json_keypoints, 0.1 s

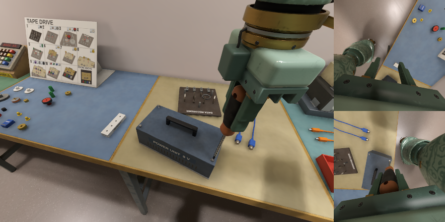R 378 -115 1080, 0 1 -100, -100 -3 0, 33. L 439 361 1123, -1 -1 -100, 100 0 -1, 50. Base. Head 0 43. Camera 205 0 1253, 73 0 -68, 0 -100 0
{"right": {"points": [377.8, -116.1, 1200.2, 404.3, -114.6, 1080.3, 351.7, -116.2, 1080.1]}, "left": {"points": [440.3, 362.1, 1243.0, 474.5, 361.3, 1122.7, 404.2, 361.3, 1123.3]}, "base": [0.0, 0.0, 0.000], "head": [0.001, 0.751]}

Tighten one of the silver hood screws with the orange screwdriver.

{"right": {"points": [378.8, -116.2, 1201.0, 388.2, -111.9, 1081.0, 369.5, -119.0, 1081.0]}, "left": {"points": [440.3, 362.2, 1242.9, 474.4, 361.4, 1122.6, 404.1, 361.4, 1123.2]}}
